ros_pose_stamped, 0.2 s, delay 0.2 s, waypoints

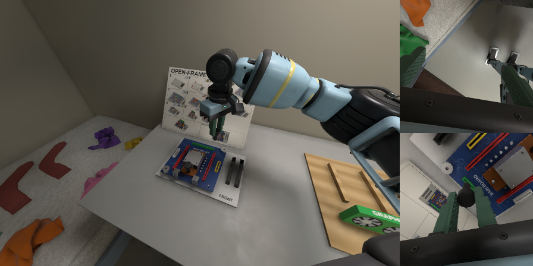R 562 -131 145, 0 0 -100, -47 88 0, 23. L 358 460 102, -1 0 -100, 0 -100 0, 110. Base. Camera 220 -14 446, 74 -13 -66, -17 -99 0
right_pose: {position: {x: 0.5617, y: -0.1313, z: 0.1448}, orientation: {x: 0.242, y: -0.970, z: 0.001, w: 0.001}}
right_gripper: {position: 0.0234}
left_pose: {position: {x: 0.3579, y: 0.4602, z: 0.1024}, orientation: {x: 1.000, y: 0.000, z: -0.004, w: 0.001}}
left_gripper: {position: 0.1100}
base: {forward: 0.0000, left: 0.0000, turn_left: 0.000}

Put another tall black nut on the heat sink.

right_pose: {position: {x: 0.5621, y: -0.0705, z: 0.1198}, orientation: {x: 0.357, y: -0.934, z: -0.002, w: 0.001}}
right_gripper: {position: 0.0184}
left_pose: {position: {x: 0.3579, y: 0.4597, z: 0.1030}, orientation: {x: 1.000, y: 0.000, z: 0.000, w: 0.000}}
base: {forward: 0.0001, left: -0.0001, turn_left: 0.000}
